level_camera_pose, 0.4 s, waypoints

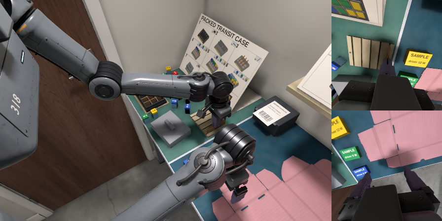R 94 605 235, 0 100 0, 37 0 -93, 94. L 116 689 510, 0 100 0, 48 0 -88, 2. Base. Camera 739, -10 75 65, 99 13 0
R524651309500600500537500407094 L529672377500600500548500412002 B500500500

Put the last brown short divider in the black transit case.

L524663381500600500547500412000
